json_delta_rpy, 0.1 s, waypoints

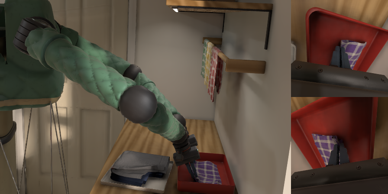R 760 -286 836, 41 -11 -90, -87 24 -43, 4. L 803 -133 835, 42 -12 -90, 87 -24 43, 2. Base. Camera 250 -1641 1529, 19 95 -23, 98 -18 5

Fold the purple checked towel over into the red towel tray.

{"right": {"position": {"x": -5.6, "y": 1.2, "z": -3.8}, "rotation": {"roll": 0.3, "pitch": 0.8, "yaw": 0.0}, "grip": 0.06}, "left": {"position": {"x": -4.9, "y": 1.8, "z": -2.9}, "rotation": {"roll": 0.3, "pitch": 1.1, "yaw": 0.0}, "grip": 0.04}, "base": {"forward": 0.5, "left": 0.5, "turn_left": 0.0}}
